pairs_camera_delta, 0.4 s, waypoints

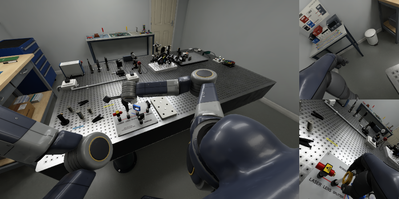R -145 48 679, 0 73 68, -39 -63 67, 20, tips 15 22 124, 15 68 125, 6 45 63, -10 42 56, -22 41 51. L -437 151 241, 2 69 72, 86 -37 34, 96, tips 15 12 123, 21 -106 124, 4 -106 125, -13 -107 122, -28 -104 102. Base. Head -36 42. Camera 608, 0 -74 -67

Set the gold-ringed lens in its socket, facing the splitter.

R: position x=+0 y=+8 z=+7 grip=-16 thumb thumb_x=+1 thumb_y=+18 thumb_z=-4 index index_x=+2 index_y=-17 index_z=-4 middle middle_x=+0 middle_y=+0 middle_z=+1 ring ring_x=+0 ring_y=+0 ring_z=+0 little little_x=+0 little_y=+0 little_z=+0 | L: position x=+0 y=+0 z=+0 rotation rx=+0.1 ry=+0.0 rz=+0.0 | base forward=+0 left=+1 turn_left=+0.0
